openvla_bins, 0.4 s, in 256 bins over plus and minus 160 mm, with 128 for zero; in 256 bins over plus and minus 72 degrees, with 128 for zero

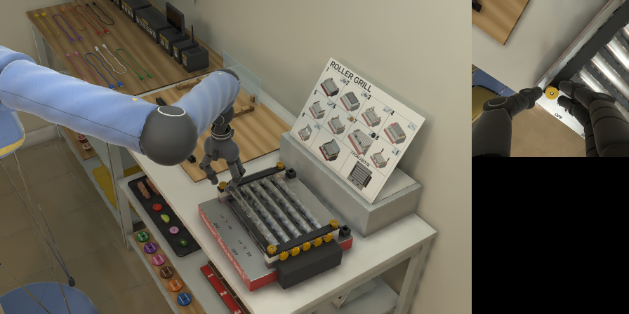R -43 77 1715, 0 77 64, 91 26 -32, 28, tips 0 -26 176, 15 25 178, -15 25 178. Base. Camera 2160, 0 -78 -63

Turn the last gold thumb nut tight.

128 128 128 127 130 126 23 128 133 128 128 123 128 128 121 128 128 128 128
